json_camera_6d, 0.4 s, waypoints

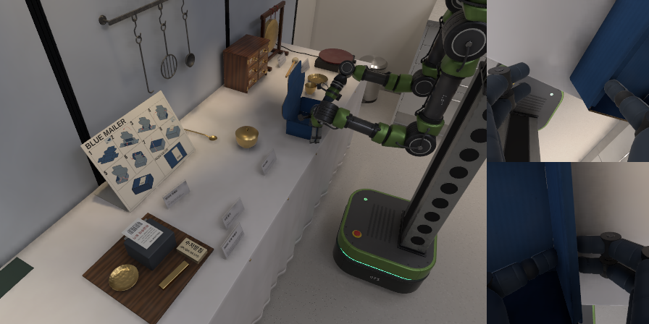R 394 -260 1747, -30 61 73, 41 -61 68, 13, tips 0 -16 127, 12 14 128, -12 14 128. L 308 -133 1533, -3 52 86, -2 -86 52, 79, tips 0 48 146, 12 -47 146, -12 -47 146. Base. Camera 1006, 1 -74 -67
{"right": {"position": [0.394, -0.260, 1.747], "rotation": [-0.863, -0.501, 0.067, 0.406, -0.609, 0.681], "gripper": 0.013, "thumb": [0.000, -0.016, 0.127], "index": [0.012, 0.014, 0.128], "middle": [-0.012, 0.014, 0.128]}, "left": {"position": [0.308, -0.133, 1.533], "rotation": [-0.999, 0.005, -0.034, -0.022, -0.855, 0.517], "gripper": 0.079, "thumb": [0.000, 0.048, 0.146], "index": [0.012, -0.047, 0.146], "middle": [-0.012, -0.047, 0.146]}, "base": [0.000, 0.000, 0.000]}

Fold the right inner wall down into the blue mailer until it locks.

{"right": {"position": [0.394, -0.256, 1.751], "rotation": [-0.863, -0.500, 0.071, 0.407, -0.607, 0.683], "gripper": 0.000, "thumb": [0.000, -0.004, 0.121], "index": [0.012, 0.006, 0.125], "middle": [-0.012, 0.006, 0.125]}, "left": {"position": [0.309, -0.119, 1.541], "rotation": [-0.999, 0.017, -0.031, -0.032, -0.823, 0.567], "gripper": 0.064, "thumb": [0.000, 0.031, 0.146], "index": [0.012, -0.047, 0.146], "middle": [-0.012, -0.047, 0.147]}, "base": [0.000, 0.000, 0.000]}
